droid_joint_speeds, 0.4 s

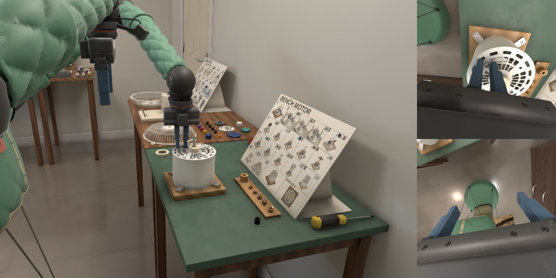R joints 127 54 -87 132 -51 100 -98, 453 -184 369, 0 0 -100, 0 -100 0, 110. L joints 128 29 -125 116 115 -65 159, 657 54 140, 0 0 -100, 100 -3 0, 14. Torso joints 515. Camera 511 -947 540, 21 91 -35, 98 -22 3

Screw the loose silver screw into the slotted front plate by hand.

[0.00, 0.00, 0.00, 0.00, 0.00, 0.00, 0.00, 0.00, 0.00, 0.00, 0.00, 0.00, 0.00, 0.00, 0.02, 1.00, 0.000]
